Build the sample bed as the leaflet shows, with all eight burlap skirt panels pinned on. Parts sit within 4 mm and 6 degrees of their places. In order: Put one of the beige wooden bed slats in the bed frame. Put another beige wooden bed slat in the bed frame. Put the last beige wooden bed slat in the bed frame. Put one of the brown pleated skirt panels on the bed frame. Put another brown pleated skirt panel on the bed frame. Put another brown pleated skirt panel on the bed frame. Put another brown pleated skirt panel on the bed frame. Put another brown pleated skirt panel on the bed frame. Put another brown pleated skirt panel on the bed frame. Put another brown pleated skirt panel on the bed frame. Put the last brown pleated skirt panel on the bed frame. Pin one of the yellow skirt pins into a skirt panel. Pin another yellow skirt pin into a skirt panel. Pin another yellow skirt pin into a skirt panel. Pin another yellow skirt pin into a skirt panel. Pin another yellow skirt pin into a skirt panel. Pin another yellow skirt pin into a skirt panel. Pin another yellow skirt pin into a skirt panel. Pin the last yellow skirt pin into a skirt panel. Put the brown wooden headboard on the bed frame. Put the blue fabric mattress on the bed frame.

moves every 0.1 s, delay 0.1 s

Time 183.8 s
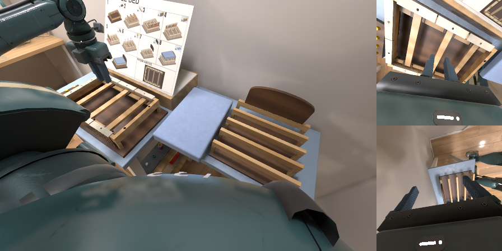C551 R623531310500600500448500414110e605488238 L426580367500600500590500456024e386533303 E531552

L507511499500505500500
hold
hold
hold
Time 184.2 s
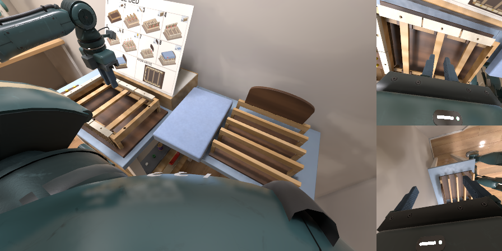C551 R623531310500600500448500414110e605488238 L429584367500600500584500446024e386533305 E531552

B499501500
B497504500
B494509500
B491514499
B488519499
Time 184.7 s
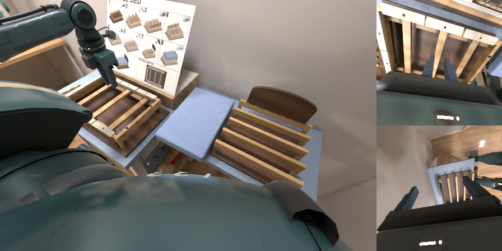C551 R623531310500600500448500414110e606488238 L429584367500600500584500446024e387533305 E531552

B486524499
B483528499
B481531498
B479533498
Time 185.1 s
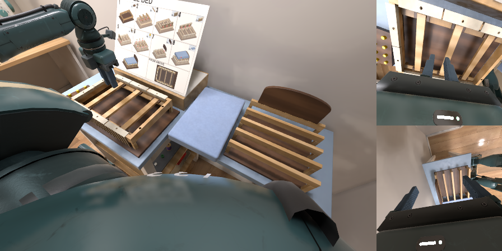C552 R623531310500600500448500414110e607488238 L429584367500600500584500446024e388533304 E531552

B477535498
B476537498
B476538498
B476539498
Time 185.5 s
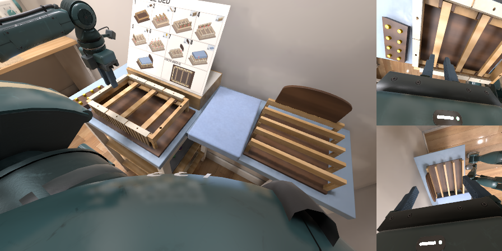C551 R623531310500600500448500414110e608488238 L429584367500600500584500446024e389533305 E531552

B476539498
B477537498
B478535498
B479533498
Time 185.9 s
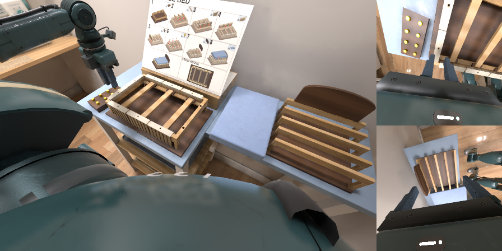C551 R623531310500600500448500414110e608488238 L429584367500600500584500446024e389533305 E531552

B480531499
B482528499
B485524499
B488520499
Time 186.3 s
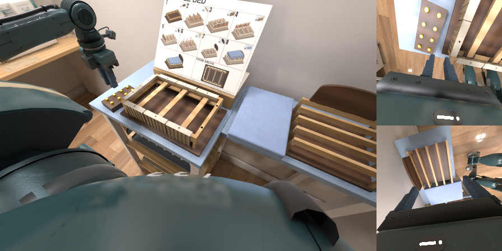C551 R623531310500600500448500414110e607488238 L429584367500600500584500446024e388533305 E531552

B491515499
B494510499
B497505500
hold
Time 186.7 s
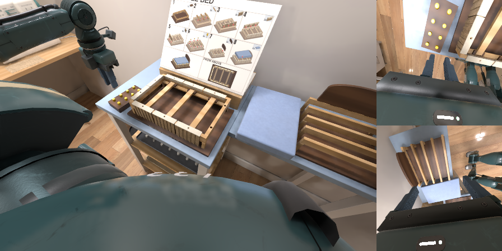C551 R623531310500600500448500414110e606488238 L429584367500600500584500446024e387533305 E531552

hold
hold
hold
hold
L498501501
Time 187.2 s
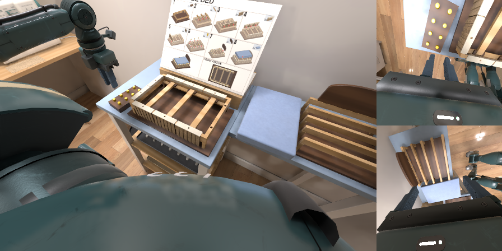C551 R623531310500600500448500414110e605488238 L429584367500600500584500446024e386533305 E531552

L497504501
L496512501
L496522501
L497531501
